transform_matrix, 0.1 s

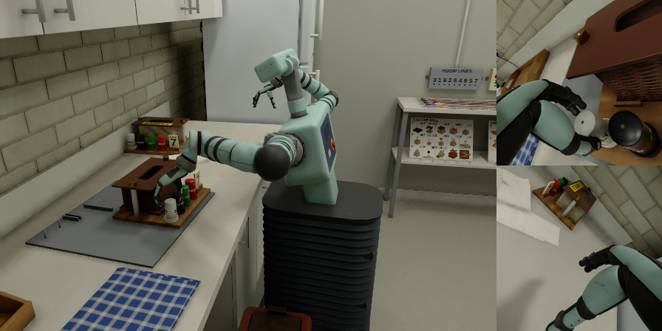R 326 -392 193, 0 0 -100, 100 0 0, 81, tips 13 -10 103, 18 89 104, 3 90 105. L 400 453 90, 3 -2 -100, -69 -73 -1, 42, tips 12 -12 105, 20 -67 106, 6 -67 106. Base. Camera -150 1392 640, 28 -88 -38, -95 -30 -1
right matrix: 0.000 1.000 -0.003 0.326 1.000 0.000 0.001 -0.392 0.001 -0.003 -1.000 0.193; gripper: 0.081; thumb: 0.013 -0.010 0.103; index: 0.018 0.089 0.104; middle: 0.003 0.090 0.105
left matrix: 0.726 -0.687 0.031 0.400 -0.687 -0.727 -0.021 0.453 0.037 -0.006 -0.999 0.090; gripper: 0.042; thumb: 0.012 -0.012 0.105; index: 0.020 -0.067 0.106; middle: 0.006 -0.067 0.106
base: 0.000 0.000 0.000

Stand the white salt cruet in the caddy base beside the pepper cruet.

left matrix: 0.726 -0.687 0.031 0.399 -0.687 -0.727 -0.021 0.453 0.037 -0.006 -0.999 0.114; gripper: 0.043; index: 0.020 -0.066 0.106; middle: 0.006 -0.066 0.106
